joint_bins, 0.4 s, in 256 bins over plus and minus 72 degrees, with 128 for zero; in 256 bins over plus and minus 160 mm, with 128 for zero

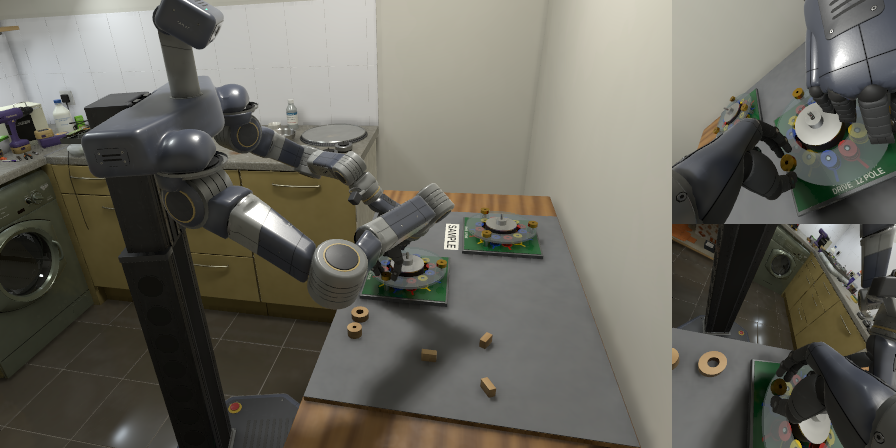R joints 25 70 -81 70 105 -92 -91, 444 -57 78, 0 0 -100, -72 70 0, 28, tips 15 25 124, 24 68 125, 7 68 125, -10 40 66, -21 39 59. L joints 41 57 -88 109 30 -78 52, 481 85 76, 0 0 -100, -98 20 0, 28, tips 15 -26 124, 24 -68 125, 6 -68 126, -10 -40 66, -21 -39 60. Torso joints 615. Base. Camera 345 -1016 707, -1 89 -45, 100 -2 -6

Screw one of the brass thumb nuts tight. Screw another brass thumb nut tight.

128 128 128 128 128 128 128 74 128 128 128 128 128 128 128 128 128 128 128 128 128 128 128 128 128 128 128 128 128 128 74 128 128 128 128 128 128 128 128 128 128 128 128 128 128 128 128 128 128 128
